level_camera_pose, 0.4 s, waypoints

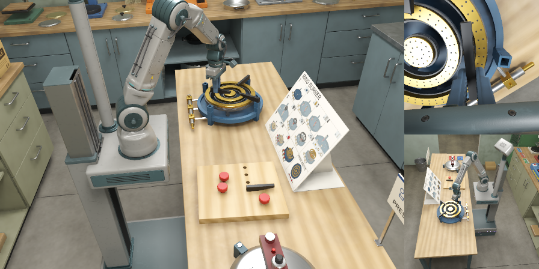R 29 761 1340, 0 100 0, -48 0 -87, 11. Base. Camera 922, -3 60 80, 100 5 0
R507690585500600500452500413011 B500500500

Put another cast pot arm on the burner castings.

R500690615500600500440500420000
